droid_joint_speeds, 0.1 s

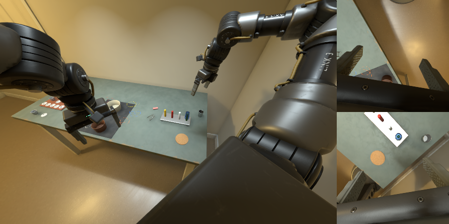R joints -13 120 12 114 -64 22 124, 427 -509 343, 18 6 -98, 9 -100 -4, 110. L joints 141 -8 -131 103 -31 40 -157, 458 -6 344, 0 0 -100, 0 100 0, 110. Torso joints 786. Camera 115 -50 685, 57 -44 -70, -61 -79 0

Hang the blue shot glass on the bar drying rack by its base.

[0.18, -0.59, -0.35, 0.05, 0.59, -0.73, -0.47, 0.00, 0.00, 0.00, 0.00, 0.00, 0.00, 0.00, 0.00, 0.00, -0.002]
